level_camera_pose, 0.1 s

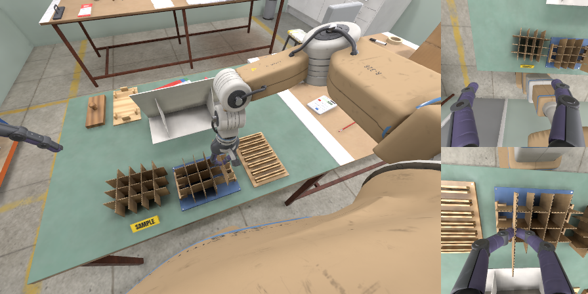R 8 536 305, -6 100 1, -94 -6 -34, 0, tips 0 -7 145, 0 7 146. L -386 263 153, 0 100 0, 91 0 42, 126, tips 0 75 146, 0 -74 147. Base. Head -25 55. Camera 678, 0 82 57, 100 0 0
R502634326494600501406494466000t500500500i500500500 L403566288500600500591500542126t500500500i500500500 B500500500 E500500

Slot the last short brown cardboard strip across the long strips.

R502639326493600501406494466000t500513493i500479489
